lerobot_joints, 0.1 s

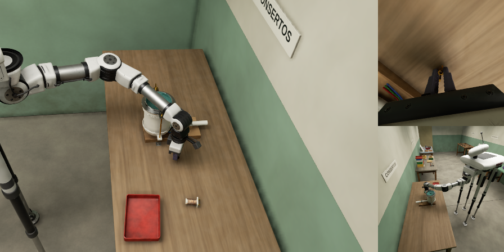R joints -3 87 103 73 89 77 -22, 756 -332 26, 1 1 -100, -75 -66 -1, 13. Torso joints 676. Base. Camera 182 -1041 1200, 45 52 -73, 83 -54 13
{"j1.pos": -2.8, "j2.pos": 87.3, "j3.pos": 103.0, "j4.pos": 72.6, "j5.pos": 89.3, "j6.pos": 77.2, "j7.pos": -21.6, "grip.pos": 12, "t1.pos": 675.8, "forward.pos": 0.0, "left.pos": 0.0, "turn_left.pos": 0.0}

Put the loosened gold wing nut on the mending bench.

{"j1.pos": -2.5, "j2.pos": 86.4, "j3.pos": 103.7, "j4.pos": 72.0, "j5.pos": 90.0, "j6.pos": 76.2, "j7.pos": -21.5, "grip.pos": 0, "t1.pos": 675.9, "forward.pos": 0.2, "left.pos": 0.1, "turn_left.pos": 0.0}
